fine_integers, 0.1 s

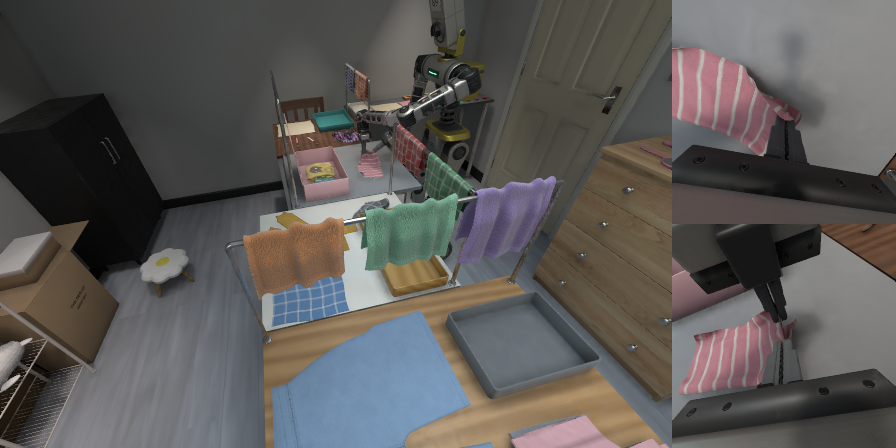R 390 -53 843, 80 -10 -59, -15 -99 -4, 2. L 458 -63 842, -3 2 -100, -5 -100 -2, 2. Base. Camera 901 1453 1583, -12 -76 -64, -98 21 -6
39032,-5311,84320,27588,-2395,14127,204,45768,-6271,84167,-31221,781,419,193,0,0,0

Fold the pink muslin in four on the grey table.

39081,-5085,84625,27542,-2311,14011,312,45810,-6042,84468,-31300,921,380,291,3,0,0
